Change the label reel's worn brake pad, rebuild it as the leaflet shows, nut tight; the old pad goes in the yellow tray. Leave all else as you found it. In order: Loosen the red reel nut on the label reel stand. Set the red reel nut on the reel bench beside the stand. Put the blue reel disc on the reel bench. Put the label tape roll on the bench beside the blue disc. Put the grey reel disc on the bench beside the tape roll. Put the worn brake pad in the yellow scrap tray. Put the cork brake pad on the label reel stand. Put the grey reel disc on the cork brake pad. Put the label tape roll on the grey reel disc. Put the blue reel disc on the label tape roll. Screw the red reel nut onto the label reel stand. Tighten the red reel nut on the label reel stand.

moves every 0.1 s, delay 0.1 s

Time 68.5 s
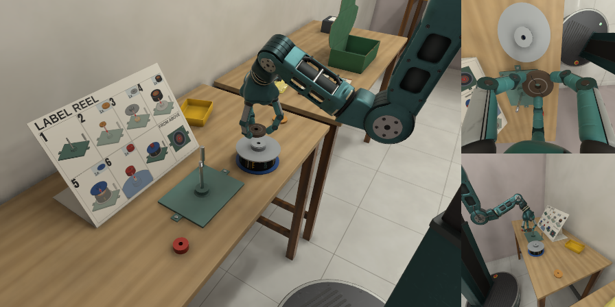C538 R522627441500600499533500406048t500469652i527516652m471517653e584589394

R545504521501514500500
R536502517501511500500
R523501511501507499500
R510500505
hold
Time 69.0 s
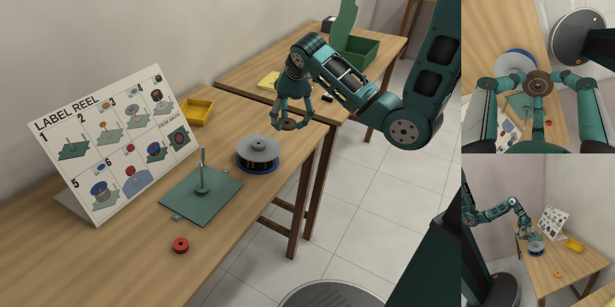C538 R543628451499600500512500401048t500469652i527516652m471517653e592590390

Ri486493495
Ri486493495
Ri486493495 B503500503
Ri486493495 B511500512
Ri486494495 B524501525
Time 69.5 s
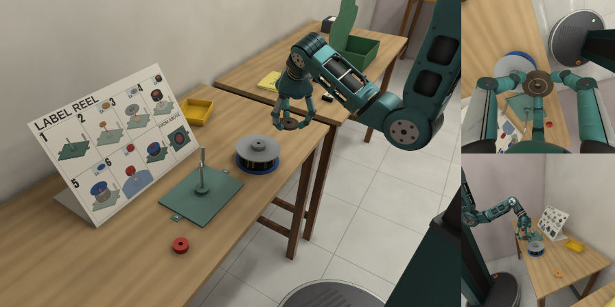C538 R544628451500600500512500401048t500469652i527516652m471517653e592590390

Ri486494495 B537501539
R496502503i486494495 B548502550
Ri486494495 B557503559
Ri486494495 B564504567
Ri486494495 B568504570
